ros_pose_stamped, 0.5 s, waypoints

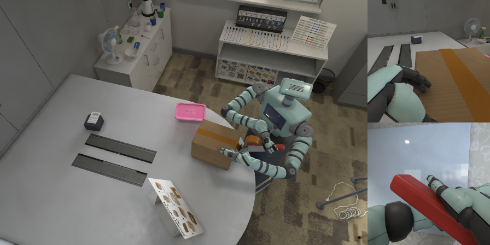R 301 240 1373, -19 81 -56, 77 47 42, 0, tips 54 82 65, 18 34 67, 4 35 62. L 508 26 1297, -41 -53 -74, -76 64 -3, 65, tips 13 0 104, 18 -78 105, 4 -78 105. Base. Camera 1153 555 2758, -29 -49 -82, -85 53 -2
right_pose: {position: {x: 0.3011, y: 0.2397, z: 1.3731}, orientation: {x: -0.347, y: -0.811, z: -0.380, w: 0.279}}
right_gripper: {position: 0.0000}
right_thumb: {thumb_x: 0.0539, thumb_y: 0.0819, thumb_z: 0.0650}
right_index: {index_x: 0.0180, index_y: 0.0344, index_z: 0.0670}
right_middle: {middle_x: 0.0040, middle_y: 0.0352, middle_z: 0.0619}
left_pose: {position: {x: 0.5077, y: 0.0255, z: 1.2973}, orientation: {x: 0.387, y: -0.849, z: 0.166, w: 0.319}}
left_gripper: {position: 0.0653}
left_thumb: {thumb_x: 0.0127, thumb_y: -0.0003, thumb_z: 0.1043}
left_index: {index_x: 0.0176, index_y: -0.0781, index_z: 0.1051}
left_middle: {middle_x: 0.0036, middle_y: -0.0781, middle_z: 0.1054}
base: {forward: 0.0000, left: 0.0000, turn_left: 0.000}

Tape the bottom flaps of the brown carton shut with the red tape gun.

right_pose: {position: {x: 0.3157, y: 0.2200, z: 1.3546}, orientation: {x: -0.347, y: -0.847, z: -0.338, w: 0.218}}
right_thumb: {thumb_x: 0.0540, thumb_y: 0.0804, thumb_z: 0.0671}
right_index: {index_x: 0.0186, index_y: 0.0346, index_z: 0.0621}
right_middle: {middle_x: 0.0040, middle_y: 0.0361, middle_z: 0.0556}
left_pose: {position: {x: 0.5070, y: 0.0252, z: 1.2887}, orientation: {x: 0.393, y: -0.847, z: 0.151, w: 0.324}}
left_gripper: {position: 0.0654}
left_thumb: {thumb_x: 0.0127, thumb_y: 0.0000, thumb_z: 0.1047}
left_index: {index_x: 0.0175, index_y: -0.0782, index_z: 0.1049}
left_middle: {middle_x: -0.0019, middle_y: -0.0777, middle_z: 0.1069}
base: {forward: 0.0001, left: 0.0000, turn_left: 0.000}
